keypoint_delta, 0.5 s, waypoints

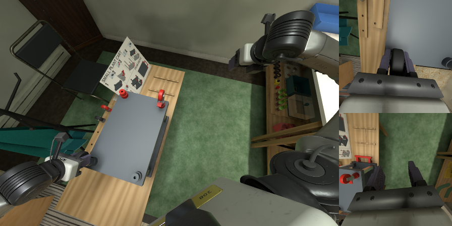R 266 345 327, 1 91 42, 100 0 -2, 58. L -344 501 1, 9 94 32, 96 0 -27, 26. Base. Head -29 69. Camera 873, 0 93 36, 100 0 0

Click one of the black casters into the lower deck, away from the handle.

R500500500 L501517500473499509523498494 B500500500
